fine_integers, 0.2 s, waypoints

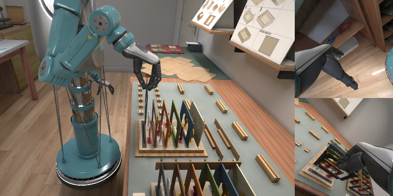R 272 -557 1061, 8 -6 -100, 97 -24 9, 0, tips 15 38 124, 21 53 126, 4 54 125. L 144 310 581, -1 0 -100, -100 0 1, 96, tips 15 12 123, 21 -106 124, 4 -106 125. Base. Camera 137 -1080 1317, 22 84 -49, 97 -22 5
27157,-55746,106137,24049,18772,377,24,1532,3790,12421,2083,5258,12571,410,5370,12480,14416,31004,58122,22145,-22170,-123,9600,1522,1198,12310,2118,-10567,12424,410,-10621,12529,0,0,0

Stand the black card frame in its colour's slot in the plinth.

26851,-56017,101636,24074,18746,295,0,1609,4100,12332,2062,5023,12489,416,5245,12421,14427,31006,58120,22146,-22167,-126,9600,1522,1198,12310,2118,-10567,12424,410,-10621,12529,0,1,0
